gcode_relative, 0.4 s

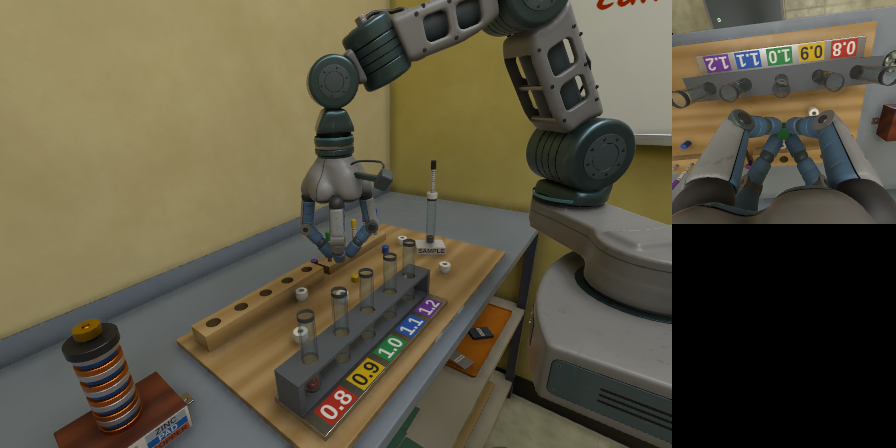R 461 171 176, 1 1 -100, 80 60 1, 14, tips 0 -17 156, 17 0 156, 0 16 156, -16 0 156. Base. Camera 131 575 424, 59 -72 -36, -78 -62 -6

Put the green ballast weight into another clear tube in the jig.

G91 G1 X-49.7 Y3.2 Z36.9 A-0.3 B0.2 C5.1 S0.0
